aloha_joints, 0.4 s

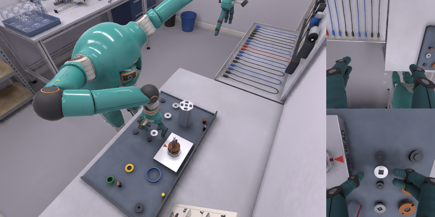R joints 133 78 -106 121 -76 70 61, 440 -205 31, 1 1 -100, -100 -7 -1, 61, tips 0 -47 145, 12 32 133, -12 32 133. L joints 146 84 -87 81 -66 115 -58, 485 348 301, 0 0 -100, 0 -100 0, 126, tips 0 75 145, 12 -74 147, -12 -74 147. Torso joints 393. Base. Camera 748 -564 728, -38 54 -76, 83 55 -2
[2.545, 1.465, -1.527, 1.416, -1.148, 2.013, -1.009, 1.00, 0.000, 0.075, 0.145, 0.012, -0.074, 0.147, -0.012, -0.074, 0.147, 2.319, 1.354, -1.857, 2.115, -1.327, 1.226, 1.069, 0.49, 0.000, -0.047, 0.145, 0.012, 0.032, 0.133, -0.012, 0.032, 0.133, 0.393, 0.000, 0.000, 0.000]

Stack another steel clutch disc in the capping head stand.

[2.545, 1.465, -1.527, 1.416, -1.148, 2.013, -1.009, 1.00, 0.000, 0.075, 0.145, 0.012, -0.074, 0.147, -0.012, -0.074, 0.147, 2.319, 1.354, -1.857, 2.115, -1.326, 1.227, 1.068, 0.33, 0.000, -0.031, 0.135, 0.012, 0.028, 0.130, -0.012, 0.028, 0.130, 0.393, 0.000, 0.000, 0.000]
